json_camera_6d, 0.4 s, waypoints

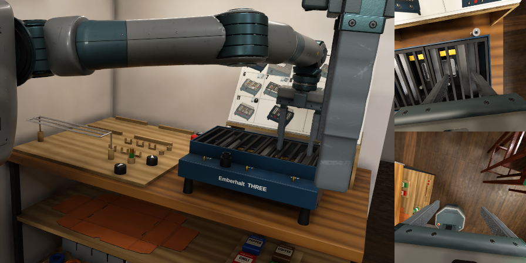R 125 16 369, -8 96 27, -29 24 -93, 128. L 270 46 1098, -8 96 28, 90 19 -38, 71. Base. Camera 468, 8 -96 -27
{"right": {"position": [0.125, 0.016, 0.369], "rotation": [0.952, 0.155, -0.263, -0.294, 0.239, -0.925], "gripper": 0.128}, "left": {"position": [0.270, 0.046, 1.098], "rotation": [0.418, -0.218, 0.882, 0.905, 0.190, -0.381], "gripper": 0.071}, "base": [0.000, 0.000, 0.000]}

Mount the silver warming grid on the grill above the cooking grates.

{"right": {"position": [0.125, 0.016, 0.369], "rotation": [0.952, 0.154, -0.263, -0.295, 0.241, -0.925], "gripper": 0.128}, "left": {"position": [0.134, 0.008, 1.126], "rotation": [0.146, -0.265, 0.953, 0.986, 0.120, -0.117], "gripper": 0.071}, "base": [0.000, 0.000, 0.000]}
